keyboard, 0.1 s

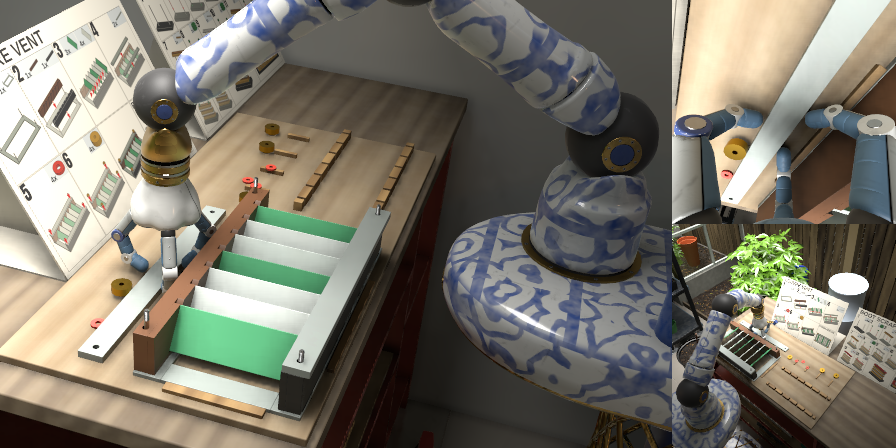R -163 688 992, 0 100 0, 96 0 -29, 51, tips 0 -34 135, 29 17 135, -29 16 135. Camera 707, 5 51 86, 100 -9 0

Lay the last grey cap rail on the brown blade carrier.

> f2
